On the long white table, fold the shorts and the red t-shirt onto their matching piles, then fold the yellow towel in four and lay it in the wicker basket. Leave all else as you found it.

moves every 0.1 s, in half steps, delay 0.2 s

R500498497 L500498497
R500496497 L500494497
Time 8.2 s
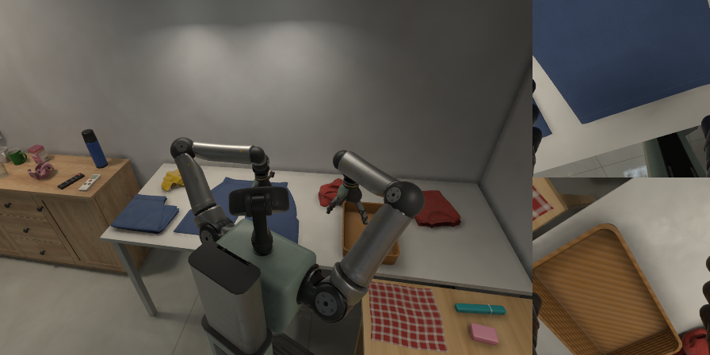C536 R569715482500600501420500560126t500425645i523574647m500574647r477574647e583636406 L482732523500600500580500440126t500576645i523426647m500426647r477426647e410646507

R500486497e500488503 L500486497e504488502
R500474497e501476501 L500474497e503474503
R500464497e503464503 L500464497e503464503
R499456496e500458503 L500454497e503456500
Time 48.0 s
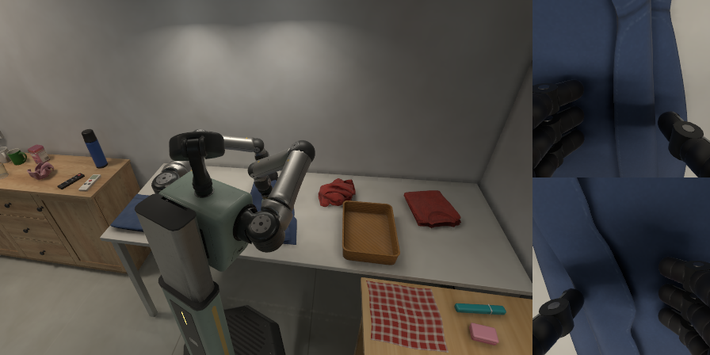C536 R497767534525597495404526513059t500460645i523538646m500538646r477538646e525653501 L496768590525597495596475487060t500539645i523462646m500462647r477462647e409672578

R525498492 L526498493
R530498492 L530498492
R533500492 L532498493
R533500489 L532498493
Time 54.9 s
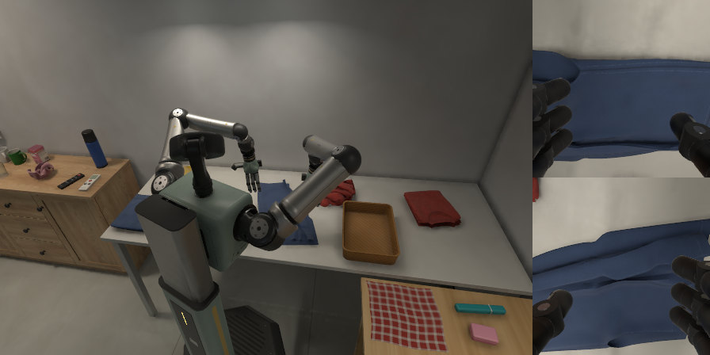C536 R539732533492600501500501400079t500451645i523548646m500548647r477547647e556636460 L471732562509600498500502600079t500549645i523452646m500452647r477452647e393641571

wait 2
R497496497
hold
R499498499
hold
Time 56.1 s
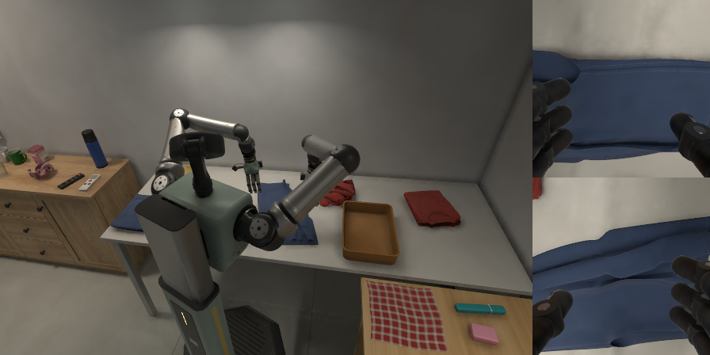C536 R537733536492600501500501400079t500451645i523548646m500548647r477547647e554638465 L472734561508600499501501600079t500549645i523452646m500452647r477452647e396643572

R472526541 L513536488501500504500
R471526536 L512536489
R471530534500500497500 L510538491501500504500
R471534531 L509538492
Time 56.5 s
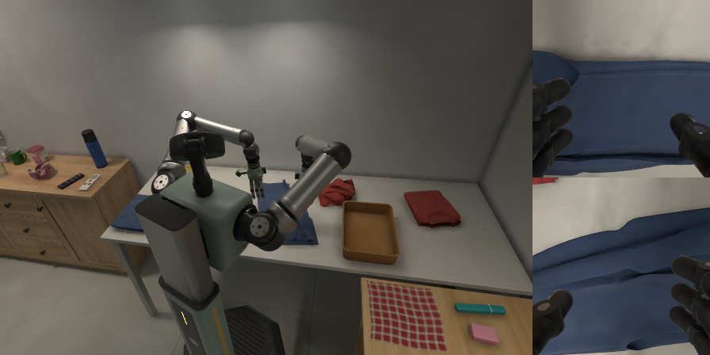C536 R531739546493600501500501400079t500451645i523548646m500548647r477547647e549642476 L475743559504600499500501600079t500549645i523452646m500452647r477452647e403646572

R474534528 L507538493501500501500
R473534524501500499500 L506538495503500503500e530516500
R472534520 L506536495501500504500e533514498
R472536514500500497500 L504536496
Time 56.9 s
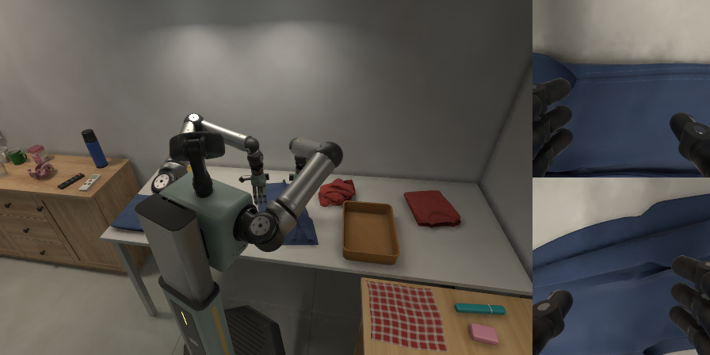C536 R525747553494600501500501400079t500451645i523548646m500548647r477547647e545647484 L477752558502600500500500600079t500549645i523452646m500452647r477452647e410650573

R474540513 L503538497
R472542511 L501538499
R474544510500498497500 L501538499
R478544506502500496500 L500536497
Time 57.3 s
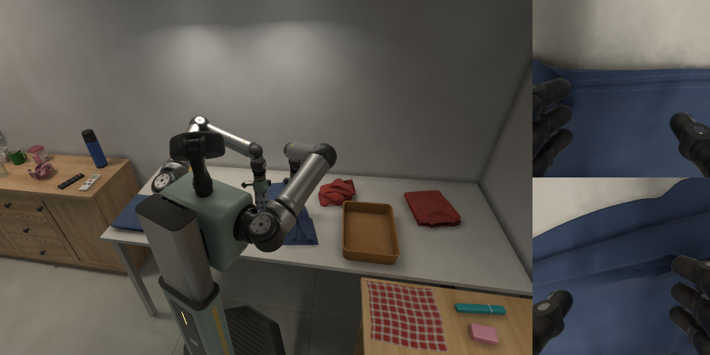C536 R520755556495600500500500400079t500451645i523548646m500548647r477547647e541652490 L478760558500600500500500600079t500549645i523452646m500452647r477452647e413655573

R484540500500500494500 L499534499
R489534496499500496500 L499528499
R493524498499500496500 L500522497501500501500
R497512497500500497500 L500512497
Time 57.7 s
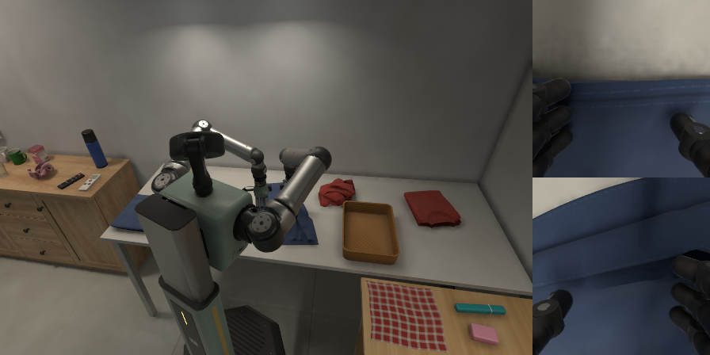C536 R515765558499600500500500400079t500451645i523548646m500548647r477547647e538658495 L478768558500600500500500600079t500549645i523452646m500452647r477452647e415660574

hold
hold
Li500499501
hold
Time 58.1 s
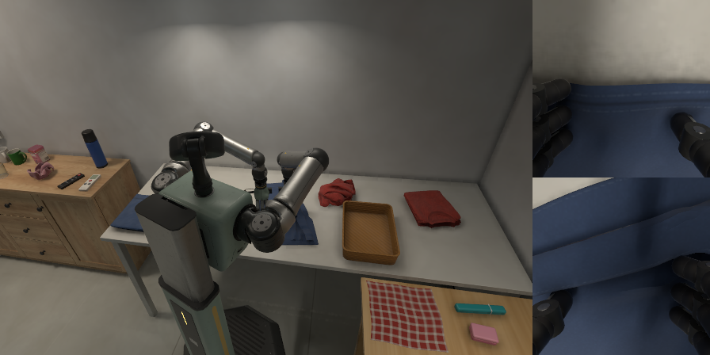C536 R515768558500600500500500400079t500451645i523548646m500548647r477547647e537659496 L478770558500600500500500600080t500549645i523453646m500452646r477452647e416661574

Lm500499500
R500498500
hold
R501500499
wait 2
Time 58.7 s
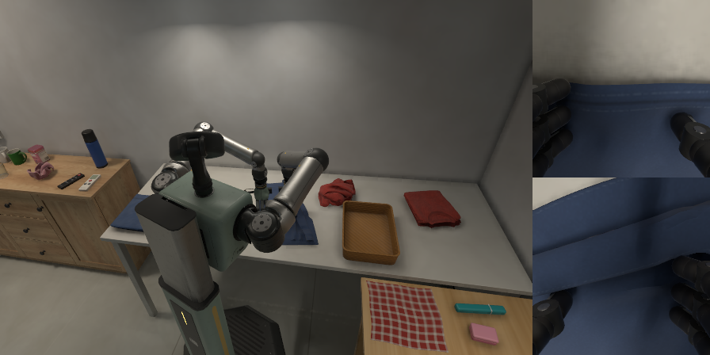C536 R515768558500600500500500400079t500451645i523548646m500548647r477547647e537659496 L478770558500600500500500600080t500549645i523452647m500452646r477452647e416661574

hold
R506498498e496496501
R514498498 Li500500499m500500501
R520498498
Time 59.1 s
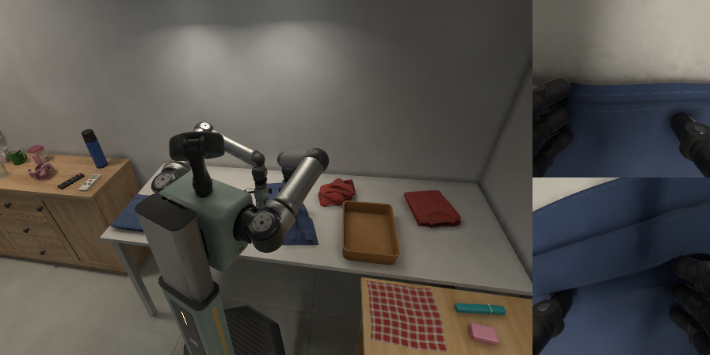C536 R516768558500600500500500400079t500451645i523548646m500548647r477547647e537658496 L478770558500600500500500600080t500549645i523452647m500452646r477452647e416661574

R527498497
R530500498 Li500499500
R530500498
R530498498e512512495
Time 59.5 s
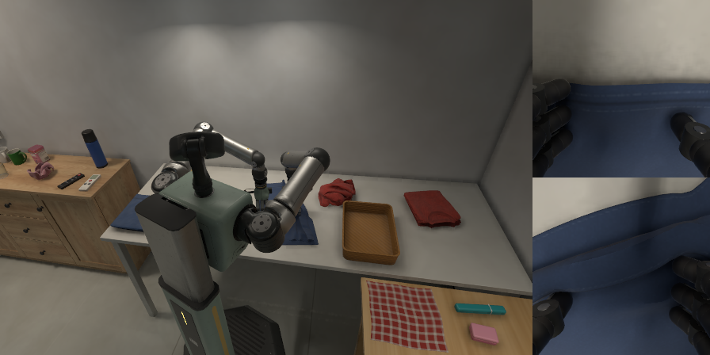C536 R521768558500600500500500400079t500451645i523548646m500548647r477547647e538658494 L478770558500600500500500600080t500549645i523452646m500452647r477452647e416661574

R531498499e516518494
R530500498e513514494
R530498498e507508496
R527498497 Li500499501
